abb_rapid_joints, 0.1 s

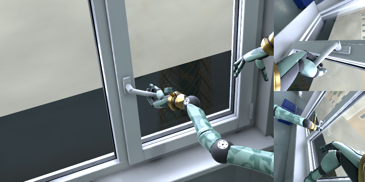R joints 148 40 98 112 113 104 -105, 305 -114 1111, 0 0 -100, 100 0 0, 81, tips 13 -10 103, 18 89 104, 3 90 105. L joints 90 6 102 59 36 39 15, 644 -47 1038, 70 -67 24, -53 -27 81, 2, tips 18 -32 105, 17 -53 105, 4 -41 102. Torso joints 600. Camera 92 1104 1944, 38 -72 -58, -91 -41 -9
T_ROB_R: MoveAbsJ [148.4,40.3,98.3,111.5,113.2,103.8,-104.8], vmax, fine, tool0;
T_ROB_R: g_MoveTo 80.6;
T_ROB_R: Set_thumb [12.6,-10.3,103.3];
T_ROB_R: Set_index [17.8,89.0,104.3];
T_ROB_R: Set_middle [3.4,89.6,105.3];
T_ROB_L: MoveAbsJ [89.8,6.1,101.9,58.8,36.0,39.1,14.5], vmax, fine, tool0;
T_ROB_L: g_MoveTo 2.0;
T_ROB_L: Set_thumb [17.8,-32.4,104.8];
T_ROB_L: Set_index [17.0,-52.7,104.6];
T_ROB_L: Set_middle [3.6,-41.5,102.0];
Set_torso [599.9];

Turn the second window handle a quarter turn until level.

T_ROB_R: MoveAbsJ [148.5,40.4,98.4,112.0,113.4,103.7,-104.5], vmax, fine, tool0;
T_ROB_L: MoveAbsJ [92.2,4.5,105.2,58.2,39.9,43.0,19.0], vmax, fine, tool0;
T_ROB_L: g_MoveTo 0.0;
T_ROB_L: Set_thumb [17.2,-32.0,104.5];
T_ROB_L: Set_index [16.9,-41.3,101.3];
T_ROB_L: Set_middle [3.8,-36.1,99.8];
